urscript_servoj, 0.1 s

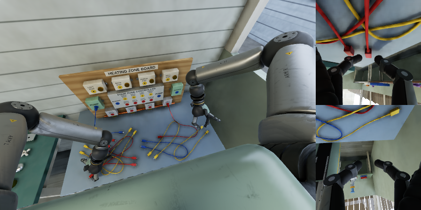R joints 105 43 -137 107 -79 25 -132, 329 -346 187, -57 -14 -81, 12 -99 8, 25, tips 0 -22 145, 23 102 129, 0 20 146, -23 100 131. L joints 81 25 -144 111 -72 -15 -155, 263 350 29, -24 53 -81, -91 -42 -1, 25, tips 0 22 145, 23 -101 131, 0 -20 146, -23 -102 129. Torso joints 856. Base. Camera 127 -19 774, 58 -15 -80, -24 -97 0
servoj([1.8371, 0.7503, -2.3938, 1.8700, -1.3722, 0.4440, -2.3081]) # right
rq_move(205) # right
set_thumb([0.000, -0.022, 0.145]) # right
set_index([0.023, 0.102, 0.129]) # right
set_middle([0.000, 0.020, 0.146]) # right
set_ring([-0.023, 0.100, 0.131]) # right
servoj([1.4087, 0.4377, -2.5059, 1.9389, -1.2594, -0.2609, -2.7002]) # left
rq_move(205) # left
set_thumb([0.000, 0.022, 0.145]) # left
set_index([0.023, -0.101, 0.131]) # left
set_middle([0.000, -0.020, 0.146]) # left
set_ring([-0.023, -0.102, 0.129]) # left
set_torso([0.856])
set_base([0.000, 0.000, 0.0000])

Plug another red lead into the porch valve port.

set_thumb([0.000, -0.023, 0.144]) # right
set_middle([0.000, 0.021, 0.146]) # right
set_ring([-0.023, 0.104, 0.128]) # right
servoj([1.3968, 0.4336, -2.5075, 1.9228, -1.2517, -0.2654, -2.7060]) # left
set_thumb([0.000, 0.022, 0.144]) # left
set_index([0.023, -0.103, 0.129]) # left
set_middle([0.000, -0.021, 0.146]) # left
set_base([0.000, 0.000, 0.0001])
